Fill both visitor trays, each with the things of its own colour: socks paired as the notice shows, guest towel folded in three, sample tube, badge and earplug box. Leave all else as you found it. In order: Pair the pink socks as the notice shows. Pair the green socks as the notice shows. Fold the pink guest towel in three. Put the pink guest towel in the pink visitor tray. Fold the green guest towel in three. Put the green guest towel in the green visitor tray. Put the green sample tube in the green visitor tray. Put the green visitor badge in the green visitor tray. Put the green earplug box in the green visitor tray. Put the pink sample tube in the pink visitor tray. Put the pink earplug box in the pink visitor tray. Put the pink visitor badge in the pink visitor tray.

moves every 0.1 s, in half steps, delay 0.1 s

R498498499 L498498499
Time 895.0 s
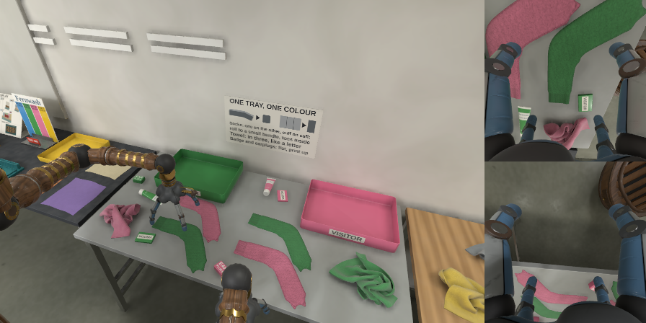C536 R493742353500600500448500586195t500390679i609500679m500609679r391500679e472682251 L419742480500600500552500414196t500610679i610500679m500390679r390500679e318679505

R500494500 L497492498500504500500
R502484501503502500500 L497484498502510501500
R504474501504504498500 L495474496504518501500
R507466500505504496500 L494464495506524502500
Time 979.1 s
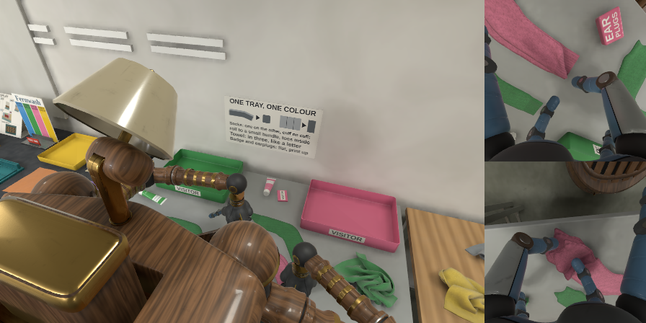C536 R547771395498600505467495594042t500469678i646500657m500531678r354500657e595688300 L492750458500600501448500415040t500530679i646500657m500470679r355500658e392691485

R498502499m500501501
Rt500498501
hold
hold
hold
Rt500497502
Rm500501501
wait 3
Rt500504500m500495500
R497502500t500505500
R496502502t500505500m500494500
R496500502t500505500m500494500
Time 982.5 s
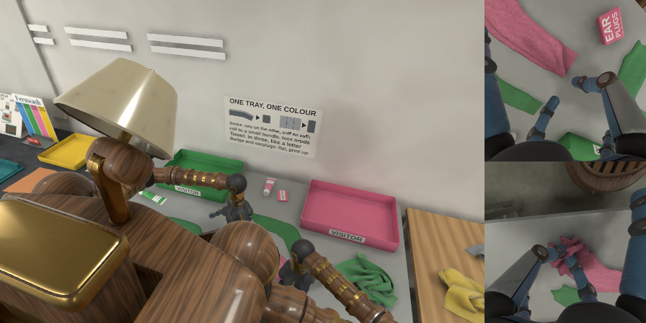C536 R546771398498600505467495594000t500490680i635500667m500510679r365500666e596690303 L492750458500600501448500415040t500530679i646500657m500470679r355500658e392691485

Ri492500505r508500505
Ri492500505r508500505
Ri491500505r509500505
Rr508500504
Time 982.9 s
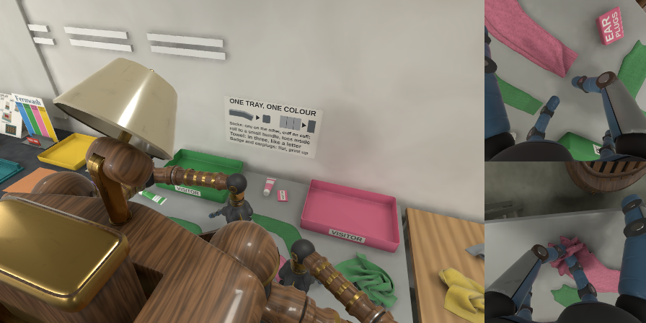C536 R546771398498600505467495594000t500490680i625500672m500510679r375500672e596690303 L492750458500600501448500415040t500530679i646500657m500470679r355500658e392691485

Ri495500502
R497496500i496500502r504500502
R498494503i496500501r503500501
R496492505498500499500
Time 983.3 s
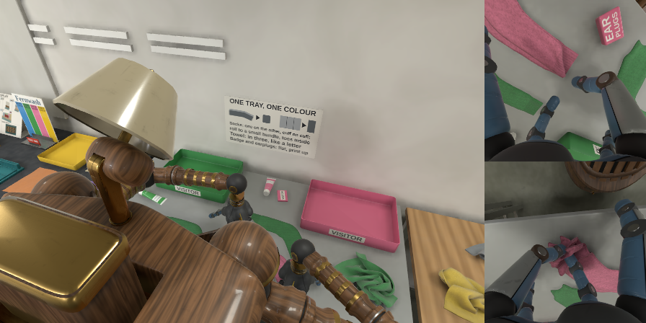C536 R546770398498600505467495594000t500490680i618500676m500510679r382500676e596690304 L492750458500600501448500415040t500530679i646500657m500470679r355500658e392691485

R496486505497500498500
R495480506495500496500
R494478508494500498500
R495478511494500498500
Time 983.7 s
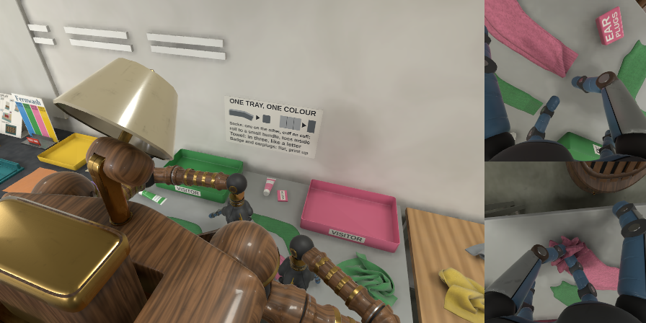C536 R546768399500600502467498594000t500490680i615500677m500510679r385500677e598689308 L492750458500600501448500415040t500530679i646500657m500470679r355500658e392691485

R493480513492500497500
R492482514492500497500
R492484519492500497500
R492486519492502497500
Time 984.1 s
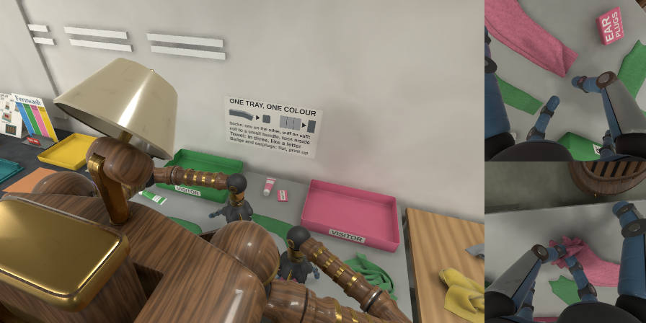C536 R545763402501600497467503594000t500490680i615500677m500510679r385500677e600687317 L492750458500600501448500415040t500530679i646500657m500470679r355500658e392691485

R490488520491500496500
R489488519488500496500
R490488520488500496500
R489492522489500495500
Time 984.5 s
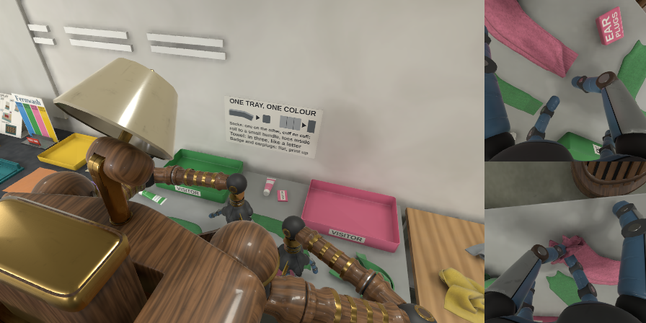C536 R543761406504599489468511594000t500490680i615500677m500510679r385500677e602687330 L492750458500600501448500415040t500530679i646500657m500470679r355500658e392691485

R489496522487500493500e505480578
R489498522486500495500e503468584
R491500523486500495500e501472577
R489504522486500495500e498474575
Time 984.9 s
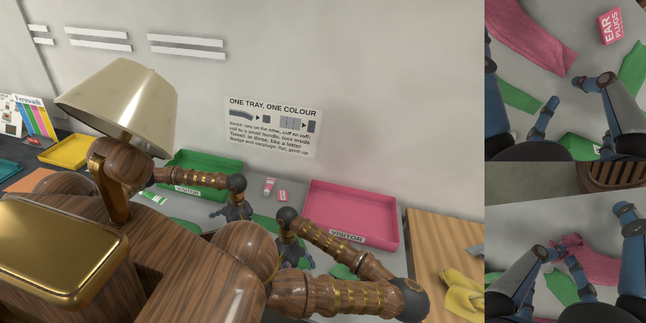C536 R542760411507598480468521592000t500490680i615500677m500510679r385500677e603683346 L492750458500600501448500415040t500530679i646500657m500470679r355500658e392691485

R489506522486500495500e494476573
R490508520486500495500e491478570
R490510520486500495500e488482568
R492510519488500496500e485482565
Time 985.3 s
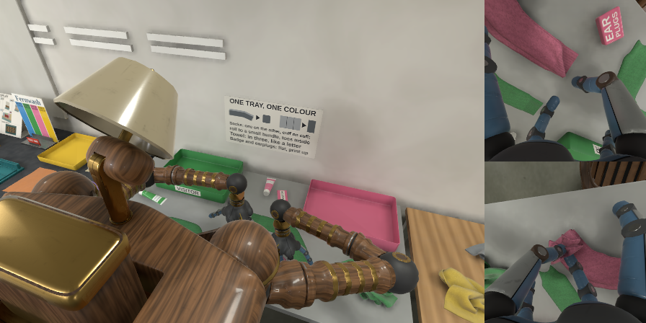C536 R540762416511595469469533589000t500490680i615500677m500509679r385500677e602678362 L492750458500600501448500415040t500530679i646500657m500470679r355500658e392691485

R491512516488500496500e483486562
R491514513489500495500e482486559
R493514510491500496500e483484552
R495512506492500497500e486488539
